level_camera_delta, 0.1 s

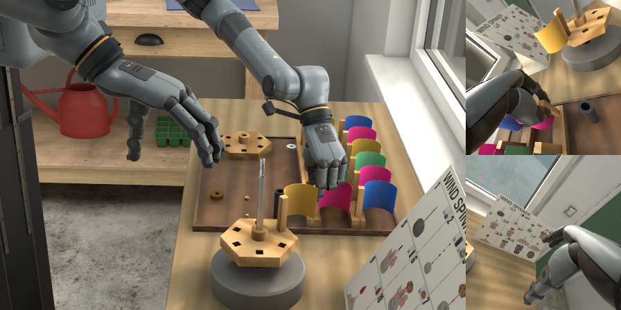R -69 433 832, 21 98 -7, 93 -22 -29, 96, tips 17 -13 122, 29 106 123, 6 107 125, -18 107 121. L 185 732 1236, -1 100 -6, -38 5 93, 0, tips 16 -36 123, 24 -57 124, 6 -44 72, -13 -40 64. Base. Camera 812, 1 47 88, 100 -2 0

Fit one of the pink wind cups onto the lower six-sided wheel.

R500500500t500500500i500500500m500500500r500500500 L500497500500500500500t503483494i499518493m500500497r500500497 B500500500
